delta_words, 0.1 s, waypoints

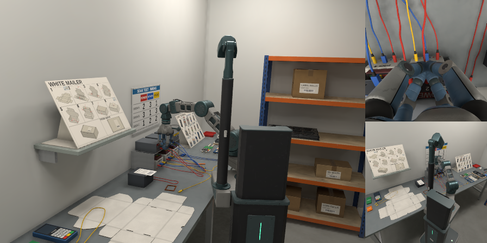R -99 572 1964, -1 100 1, -94 -1 -35, 0, tips 0 -8 160, 9 0 160, 0 8 160, -9 0 160. Base. Camera 731, 1 20 98, 100 -3 0

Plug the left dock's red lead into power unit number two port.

R left 6 up 2 away 2 tipaway 1 tipleft 1t500542464i445500441m500447442r554500442 B500500501
